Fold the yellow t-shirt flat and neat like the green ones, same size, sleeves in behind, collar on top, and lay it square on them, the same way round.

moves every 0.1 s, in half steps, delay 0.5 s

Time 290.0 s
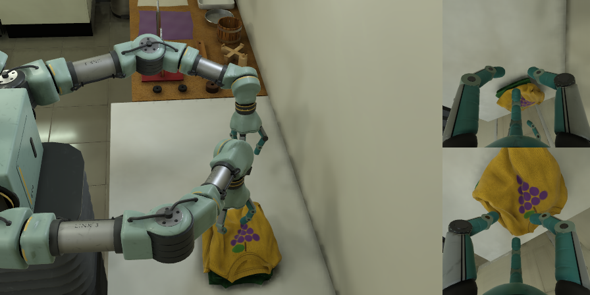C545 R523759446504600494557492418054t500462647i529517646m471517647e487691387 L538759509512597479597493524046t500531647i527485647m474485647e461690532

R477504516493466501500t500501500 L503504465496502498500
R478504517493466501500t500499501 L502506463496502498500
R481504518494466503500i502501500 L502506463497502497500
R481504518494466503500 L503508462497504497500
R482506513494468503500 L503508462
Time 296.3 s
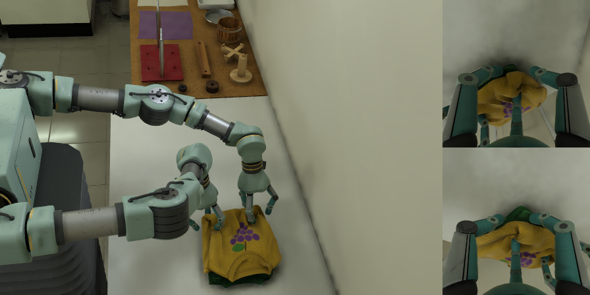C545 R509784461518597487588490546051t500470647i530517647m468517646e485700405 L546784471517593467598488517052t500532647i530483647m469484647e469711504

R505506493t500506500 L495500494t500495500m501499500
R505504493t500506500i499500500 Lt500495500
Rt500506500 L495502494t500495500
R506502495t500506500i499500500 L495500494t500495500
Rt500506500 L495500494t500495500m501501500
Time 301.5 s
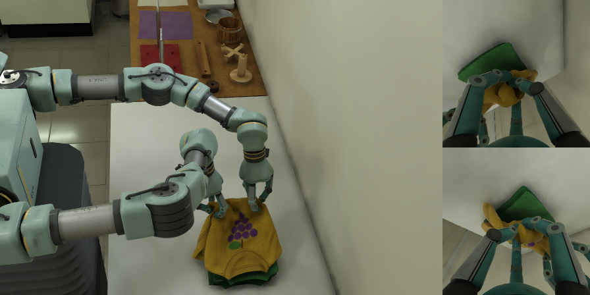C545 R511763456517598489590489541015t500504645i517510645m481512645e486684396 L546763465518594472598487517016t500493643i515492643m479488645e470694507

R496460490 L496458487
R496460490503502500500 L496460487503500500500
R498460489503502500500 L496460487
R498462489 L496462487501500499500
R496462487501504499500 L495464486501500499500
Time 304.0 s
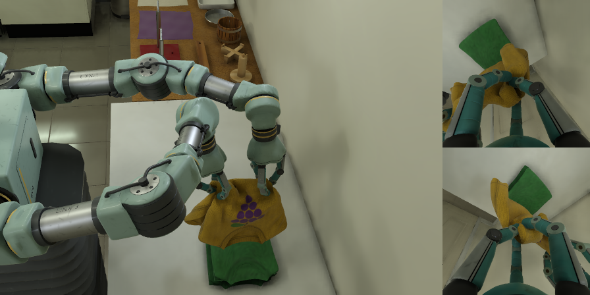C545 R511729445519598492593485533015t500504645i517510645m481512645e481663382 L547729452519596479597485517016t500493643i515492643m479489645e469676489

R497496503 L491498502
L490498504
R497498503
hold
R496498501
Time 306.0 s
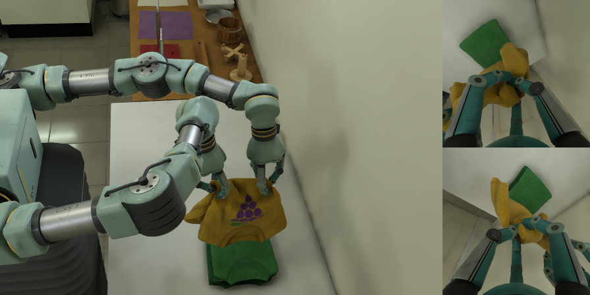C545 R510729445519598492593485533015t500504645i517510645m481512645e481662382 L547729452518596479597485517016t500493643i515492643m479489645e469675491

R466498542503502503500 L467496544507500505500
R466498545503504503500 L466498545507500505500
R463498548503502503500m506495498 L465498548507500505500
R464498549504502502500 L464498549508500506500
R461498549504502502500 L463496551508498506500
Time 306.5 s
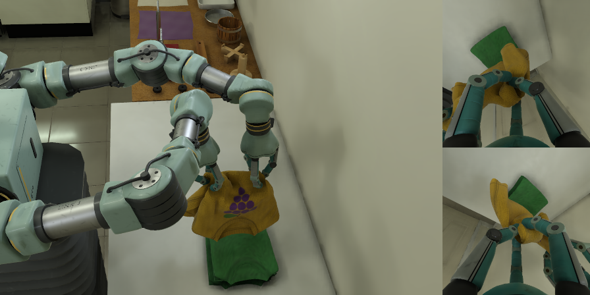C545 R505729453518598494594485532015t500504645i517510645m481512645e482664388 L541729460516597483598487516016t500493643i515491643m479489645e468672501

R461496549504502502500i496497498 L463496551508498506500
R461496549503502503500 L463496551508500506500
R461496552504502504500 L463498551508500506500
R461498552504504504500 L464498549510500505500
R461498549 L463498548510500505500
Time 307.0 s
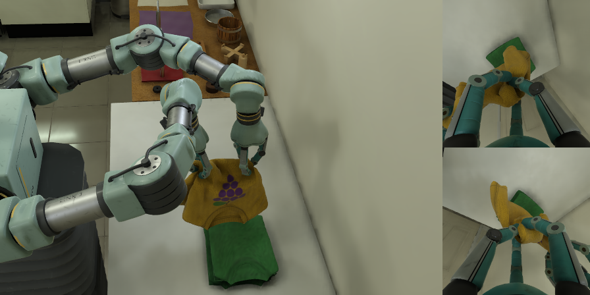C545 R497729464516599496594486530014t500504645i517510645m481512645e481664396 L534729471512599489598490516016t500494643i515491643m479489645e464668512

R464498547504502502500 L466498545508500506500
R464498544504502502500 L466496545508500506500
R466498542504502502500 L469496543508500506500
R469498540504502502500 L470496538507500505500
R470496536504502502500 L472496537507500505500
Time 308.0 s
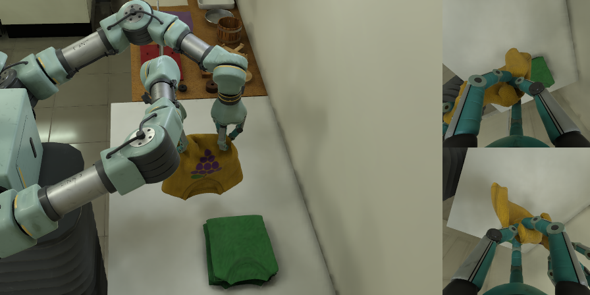C545 R482729486512599501596488525014t500503645i517509645m481512645e476666415 L520729493505600501599495515016t500494643i515491643m479489645e456661528

hold
hold
hold
hold
hold
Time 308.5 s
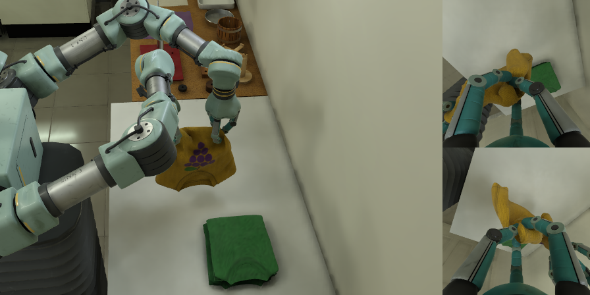C545 R478729491510599501596490524014t500503645i517509645m481512645e475667420 L516729499503600504599497515016t500494643i515491643m479489645e454660531

R499498496 L500496494
L502496493
hold
R499496496
hold
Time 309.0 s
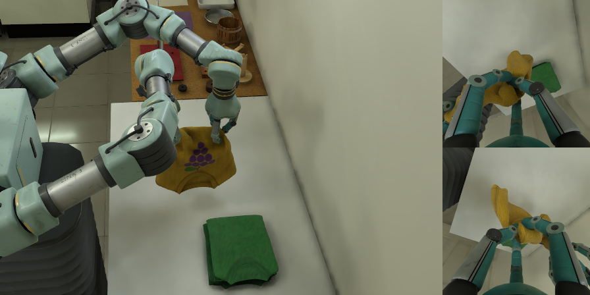C545 R478729491510599502596489524014t500503645i517509645m481512645e475667420 L516729498502600504599497515016t500494643i515491643m479489645e454660531

R497496497
hold
hold
B500502500
B500509500
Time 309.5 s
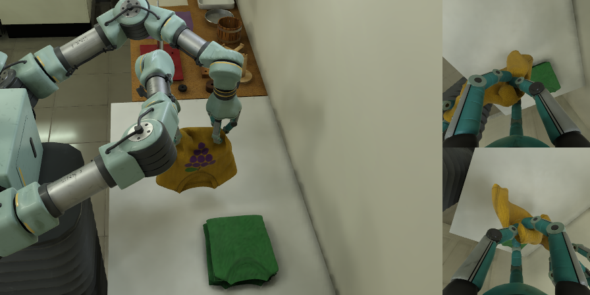C545 R478729491510599502596489524014t500503645i517509645m481512645e475667420 L517729498502600504599497515016t500494643i515491643m479489645e454660530

B500518500
L497498506 B500528500
B500536500
B500544500
B500551501
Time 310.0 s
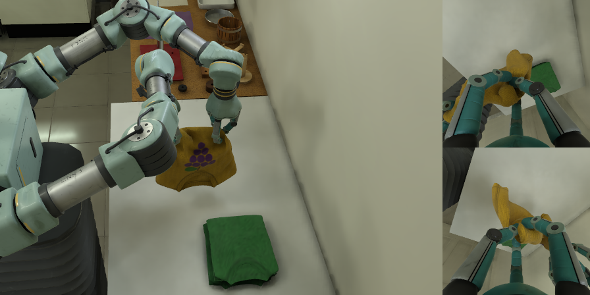C545 R478729491510599502596489524014t500503645i517509645m481512645e475667421 L517729498502600504599497515016t500494643i515491643m479489645e454660531

B500556501
B500560500
B500563500
B500565500
B500565501
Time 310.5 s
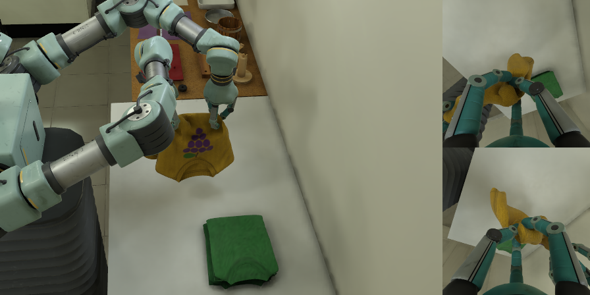C545 R475729511510599502596489525014t500503645i517509645m481512645e472667440 L514729518502600504599497515016t500494643i515491643m479489645e451660551

B500563501
B500560500
B500556500
B500551500
B500544500
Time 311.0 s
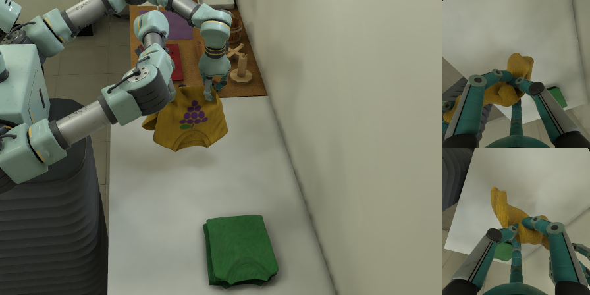C545 R470729543510599502596489525014t500503645i517509645m481512645e467667472 L509729550502600504599497515016t500494643i515491643m479489645e446660582

B500537500
B500528501
B500519500
B500510500
hold
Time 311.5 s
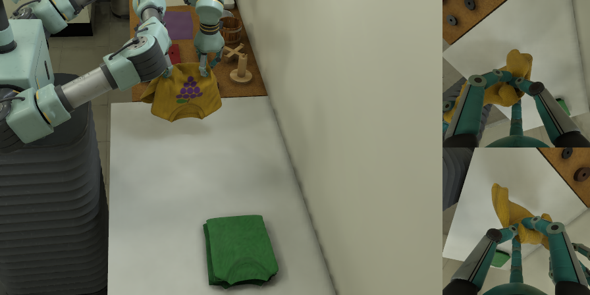C545 R466729571511599501596489525014t500503645i517509645m481512645e463667499 L505729578502600504599497515016t500494643i515491643m479489645e442660609

hold
hold
hold
hold
R497498500 L496498501
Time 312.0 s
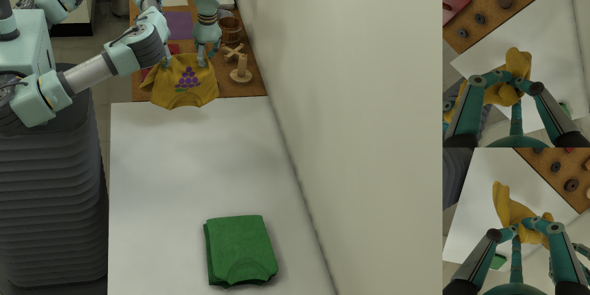C545 R465729580510599502596489525014t500503645i517509645m481512645e462667508 L503729587502600504599497515016t500494643i515491643m479489645e441660618

hold
hold
hold
L499496496
hold
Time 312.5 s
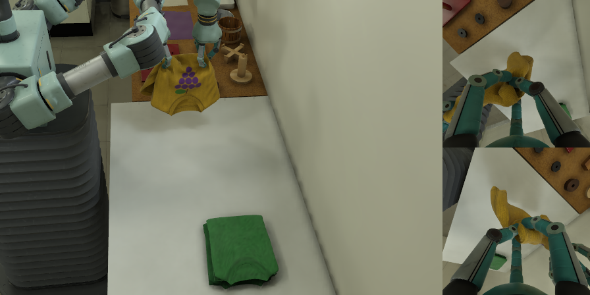C545 R465729580510599501596490525014t500503645i517509645m481512645e461667508 L503729587502600504599497515016t500494643i515491643m479489645e440660619

hold
hold
hold
hold
hold
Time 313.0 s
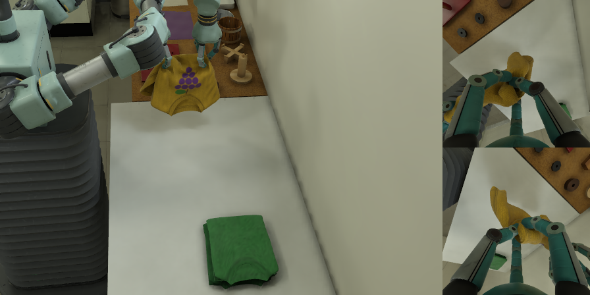C545 R465729579510599502596489525014t500503645i517509645m481512645e462667508 L503729586502600504599497515016t500494643i515491643m479489645e440660618

hold
hold
hold
hold
hold
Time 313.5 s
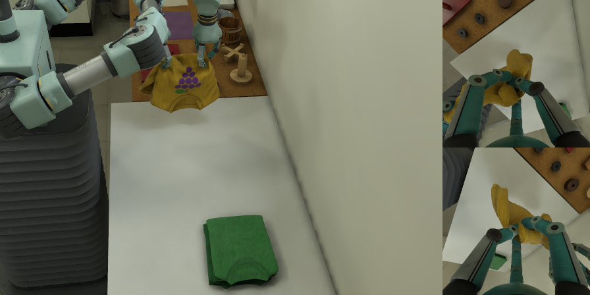C545 R465729579510599502596489525014t500503645i517509645m481512645e462667508 L503729586502600504599497515016t500494643i515491643m479489645e440660618

hold
hold
hold
hold
hold
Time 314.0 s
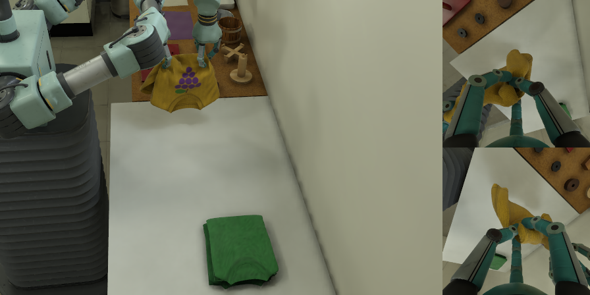C545 R465729579510599502596489525014t500503645i517509645m481512645e462667508 L503729586502600504599497515016t500494643i515491643m479489645e440660618

hold
hold
hold
hold
hold
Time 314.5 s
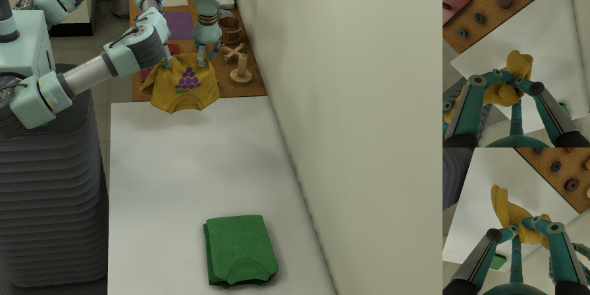C545 R465729579510599502596489525014t500503645i517509645m481512645e462667508 L503729586502600504599497515016t500494643i515491643m479489645e440660618

R494508511503500500500 L495508510
R491520522 L493520522
R489530532506500500500 L492532532
R492532532506500500500 L493532534
R490532528507500502500 L493532528
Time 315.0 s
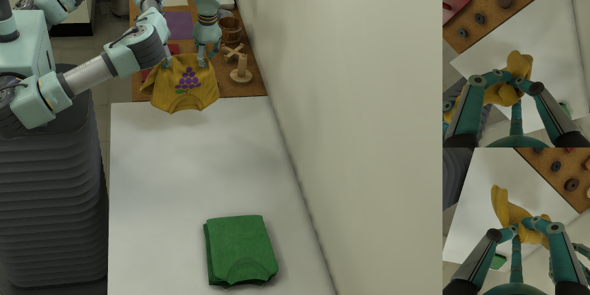C545 R465729579510599502596489525014t500503645i517509645m481512645e462667508 L503729586502600504599497515016t500494643i515491643m479489645e440660618

R492530524507498502500 L495530524
R494530517 L495530518
R494528514506500500500 L495530515
R493530507506500500500 L495530510
R494528503508500500500 L497528503503500500500
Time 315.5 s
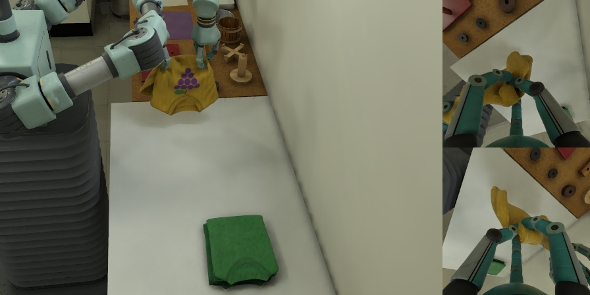C545 R463736586510599505596489525014t500503645i517509645m481512645e461673513 L502736593502600504599497515016t500494643i515491643m479489645e439664623

R496528496 L499526496
R499526490506500500500 L499526490
R499526484506500500500 L501526483503500500500
R501524480506500500500 L501524480
R501522475506500500500 L501522475504498499500
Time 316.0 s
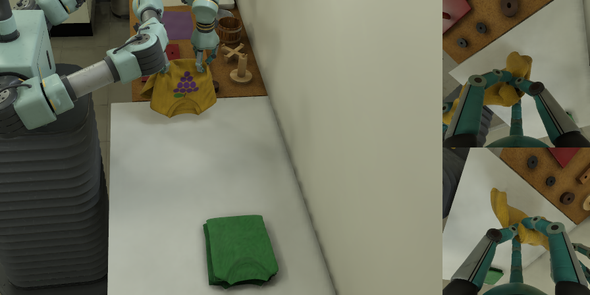C545 R462743589509599509596489525014t500503645i517509645m481512645e462679514 L502743597502600504599497515016t500494643i515491643m479489645e439668626

R501520469507500502500 L501520472
R503520465507500502500 L503518468504500499500
R503518462507500502500 L504516463504500502500
R502516460507498502500e519526455 L504514461506500500500
R503514459507498502500e519528450 L505514458506500500500
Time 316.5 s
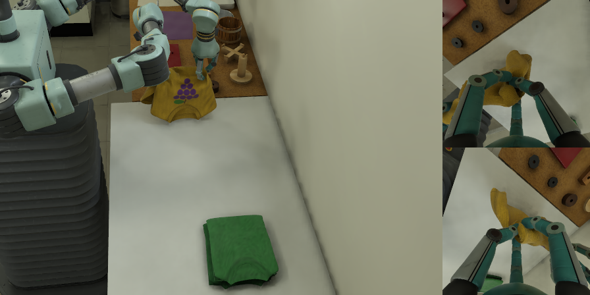C545 R462749587509599514596488524014t500503645i517509645m481512645e465683509 L502749594502600506599497515016t500494643i515491643m479489645e442671624

R503514456507500502500e518526448 L505514458506500500500
R503514456507500502500e516524447 L503512456504500502500
R503514453507500502500e515524443 L505514455504500502500
R503516453507500502500 L505516455506500500500
R503518453506500500500 L505518455
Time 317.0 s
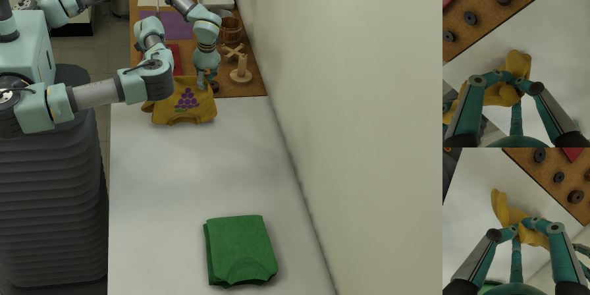C545 R464754579508598519596488524014t500503645i517509645m481512645e470688499 L504754586502599510599497516016t500494643i515491643m479489645e446674617

R505520455506500500500 L505520455506500500500
R503524456507500502500 L505522455506500500500
R503526456507500502500 L505526458506500500500
R503530456507500502500 L503528459506500500500
R503530459506498500500 L503530462506500500500
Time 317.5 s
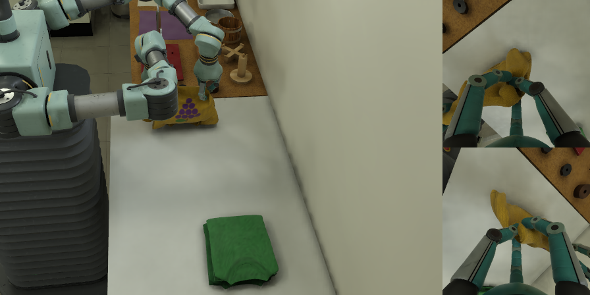C545 R465758569507597524596488523014t500503645i517509645m481512645e473693486 L505758576501599514599497515016t500494643i515491643m479489645e451676608

R503532462506498500500 L503532462506500500500
R503532465506500500500 L503532465504500499500
R501534466507500502500 L501532466506500500500
R503534468508500500500 L503532468506500500500
R501532469 L503532470506500500500
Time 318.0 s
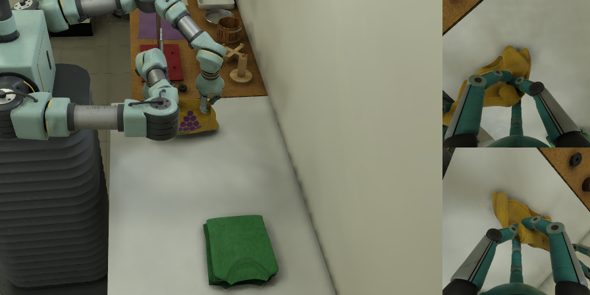C545 R466764560506595529597487523014t500503645i517509644m481512645e474699474 L507764567500598518599497515016t500494643i515491643m479489645e455681597

R501532472506500500500 L501532472504500499500
R501530475506500500500 L501530475504500499500
R501532475507500502500 L502530476
R501530477507500502500 L502528479503500500500
R501530477506500500500 L499528479503500500500
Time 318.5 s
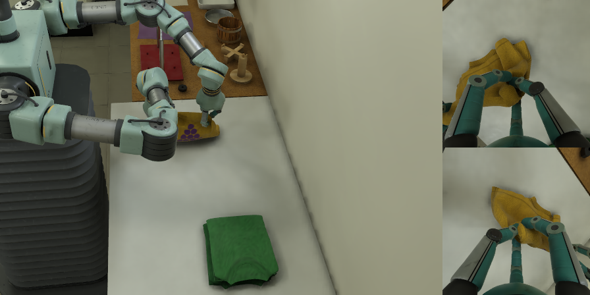C545 R467772552505594535596486523014t500503645i517509644m481512645e473707463 L508772560499597522599497515016t500494643i515491643m479489645e457687587

R501528480506500500500 L499528479504500499500
R501528480506498500500 L499528482504500499500
R501526480506500500500 L499526482503500500500
R499524482506500500500 L499524484503500500500
R498516489 L498516489503500500500
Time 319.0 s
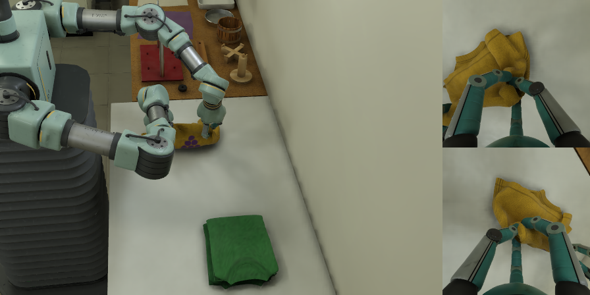C545 R468780547504592539597486522014t500503645i517509644m481512645e471713455 L509780554499597525599497515016t500494643i515491643m479489645e458694579

hold
hold
hold
hold
hold
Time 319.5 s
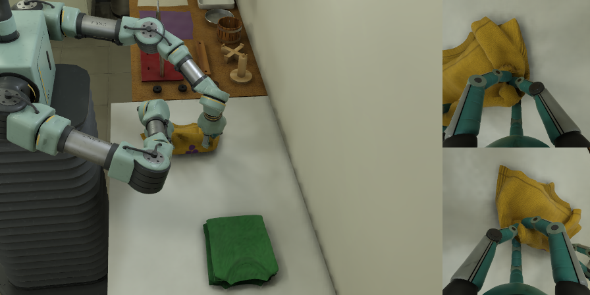C545 R469786543504590543597486522014t500503645i517509644m481512645e469718449 L510786550499596528599497515016t500494643i515491643m479489645e458700572

R497498503
R497498506 L496496504
hold
L497496506
hold
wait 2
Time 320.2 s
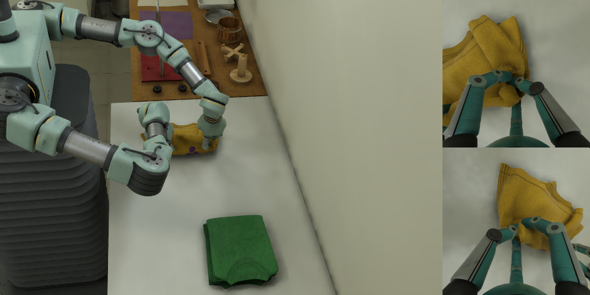C545 R469786543504590543597486522014t500503645i517509644m481512645e469719449 L510786550499596528599497515016t500494643i515491643m479489645e458701571

hold
Lt500498499
Rt500496500i499500499m503498498 Lt500506501i503498501m503501499
Rt500477503i508505501m494503500 Lt500524504i510494502m495496500
Rt500464502i515509502m487507501 Lt500538504i516490503m489493501
Rt500465500i515509502m486508501 Lt500532501i515491502m488492501
Rt500479499 Lt500522499
Lt500530501i494504499m506503499
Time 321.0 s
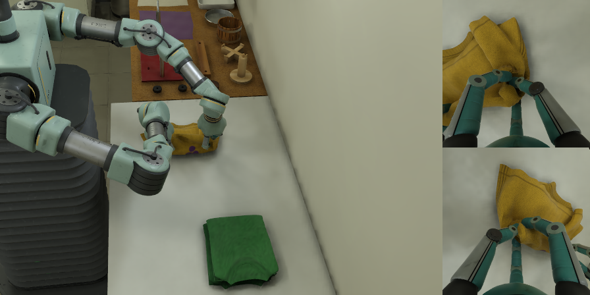C545 R469786543504590543597486522014t500503645i517509644m481512645e469719449 L510786550499596528599497515016t500494643i515491643m479489645e458701572

Rm499501500 Lt500529502i482510496m517510496
Lt500518499i503499500m498499500
Lt500497498
Lt500488498i512493502m489494502
Lt500488500
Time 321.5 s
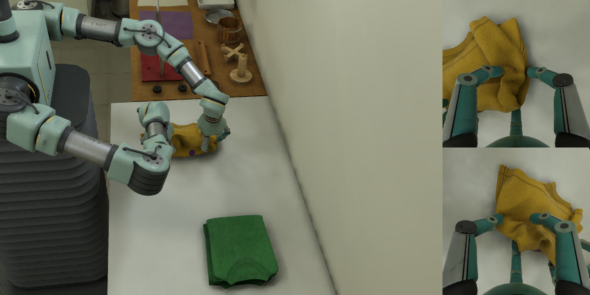C545 R469786543504590543597486522059t500463646i532518646m467519646e469719449 L510786550499596528599497515057t500535647i532481646m468481646e458701571

Lt500488500
Lt500496500i493504499m507504499
Lt500498500i501500500m499500500
Lt500497499i497502499m503501499
Lt500496500i503498501m496498501
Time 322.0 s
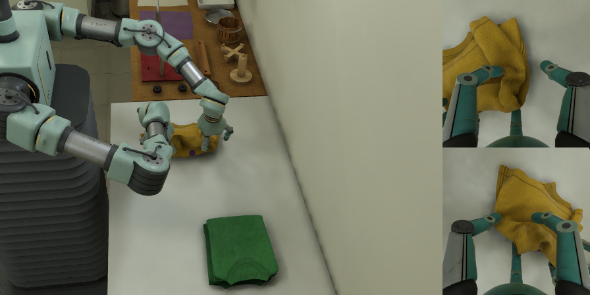C545 R469786543504590543597486522061t500462646i533519646m467520646e469719449 L510786550499596528599497515067t500549647i532482646m468481646e458701571

hold
hold
Li501499500m499499500
hold
hold
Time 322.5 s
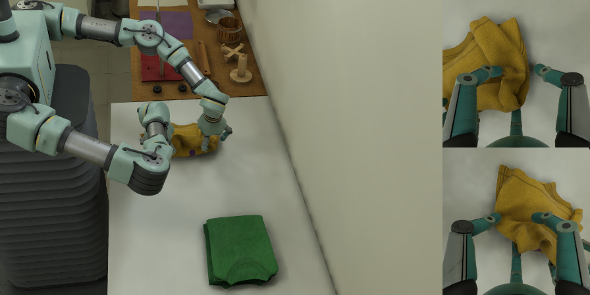C545 R469786543504590543597486522061t500462646i533519646m467520646e469719449 L510786550499596528599497515058t500541646i531482646m470482646e458701571

hold
R499486499 L494488500499500501500
R499476496497500500500 L496476498497500500500
R499466493494502500500 L499466496496500498500
R495464491493502501500 L499464496496500498500
R493460493493502501500 L499462496494500500500
R492460494492502500500 L499458499494500500500
R494458497492502500500 L499458499493500498500
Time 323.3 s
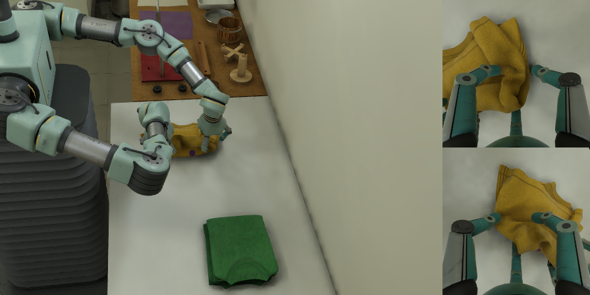C545 R469785543504590543597486522061t500462646i533519646m467520646e469717449 L510785550499596528599497515061t500539647i533481647m467481647e458699572

R493460498490502501500 L500458500493500498500
R492460500490502501500e508472517 L501460504492500500500
R490460501489502500500 L501460507492500500500
R488462505489502500500 L502462511493500498500
R487462509489502500500 L504462513493500498500
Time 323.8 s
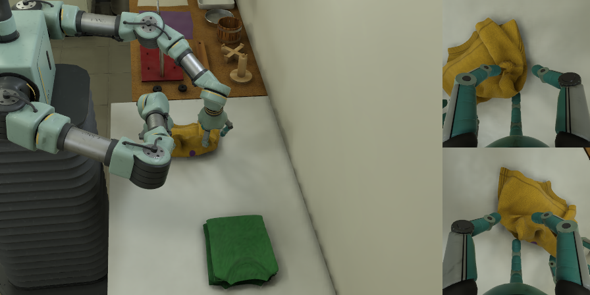C545 R468777541504592538597487521061t500462646i533519646m467520646e471710450 L511777549499597524599497515061t500539647i533481647m467481647e458693575

R485466514490502501500 L505464517493500498500
R482470516490502501500 L503468521492500500500
R482472519490502501500 L503474524492500500500
R479476522489504500500 L504476528492500500500
R479480525489504500500 L506480530493500498500
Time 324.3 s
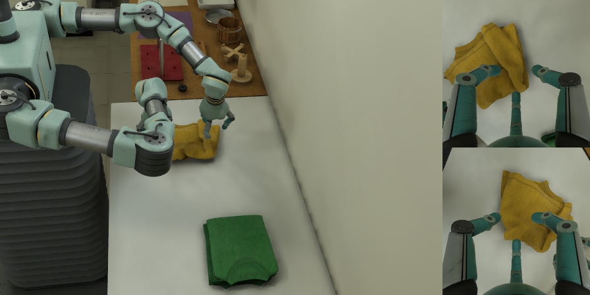C545 R467769541505595531597489520061t500462646i533519646m467520646e473702455 L512769549500598519599497515061t500539647i533481647m467481647e458688580

R479484527489504500500 L507482534493500498500
R479486530490502501500 L507486537493500498500
R479488533490502501500 L507490540493500498500
R477492534490502501500 L507492540493500498500
R476496536490502501500 L507496540493500498500
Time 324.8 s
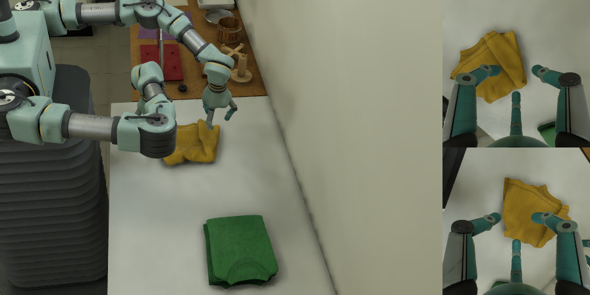C545 R463763544505597523598491519061t500462646i533519646m467520646e474695464 L513763554501599512599497515061t500539647i533481647m467481647e457684587

R476498536490502501500 L507498540493500498500
R476500536492502500500 L507500540494500500500
R479502536492502500500 L507502540494500500500
R479504533 L505502538494500500500
R482504530494502500500 L506504536
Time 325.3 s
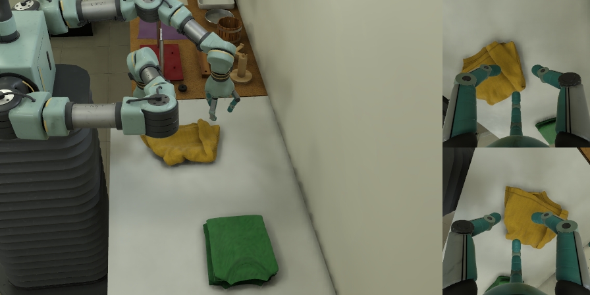C545 R459761551505599515598493518061t500462646i533519646m467520646e474692477 L516761562502600507599497516061t500539647i533481647m467481647e456684595

R482504525 L503502530496500498500
R488502516497502500500 L501502518
hold
hold
hold
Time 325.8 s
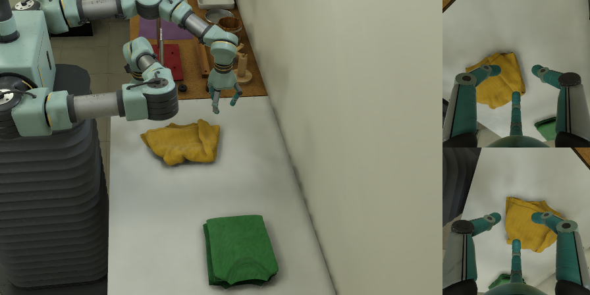C545 R454762559504600508598494517061t500462646i533519646m467520646e472691490 L518762572502600502599497516061t500539647i533481647m467481647e454686601

hold
hold
R499496496 L497496497
R497498494 L497496494
hold
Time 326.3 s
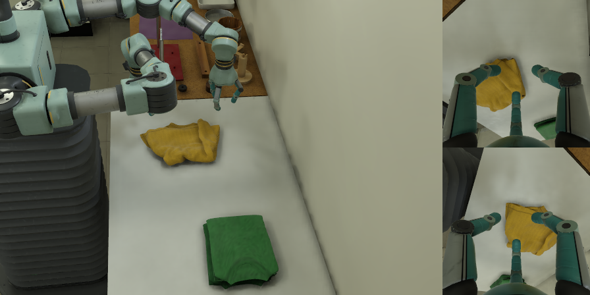C545 R453762562504600506599495516061t500462646i533519646m467520646e472691493 L519763575503600500599497516061t500539647i533481647m467481647e454686603

R499498496
hold
hold
hold
R500498500t500507500i494497500m506496500 L493498498t500492500i493504500m507504500
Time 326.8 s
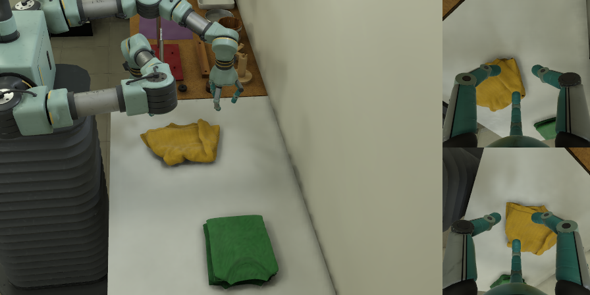C545 R453762561504600506599495516061t500462646i533519646m467520646e472691492 L519762574503600500599497516061t500539647i533481647m467481647e454686602

R504498499t500512500i490494500m509494500 L489498497501500501500t500488500i489506500m511506500
R510498499t500512500i490494500m510494500 L483496496500500503500t500488500i489506500m511506500
R516496499500500497500t500512500i490494500m510494500 L479496495500500506500t500487500i489507500m511507500
R521496499t500512500i490494500m510494500 L475496493500500506500t500488500i489507500m511507500
R525498501t500512500i490494500m510494500 L471498492498500507500t500488500i489507500m511507500
R530502500500500497500t500505500i491495500m509495500 L466502493498500507500t500495498i494504497m506504497
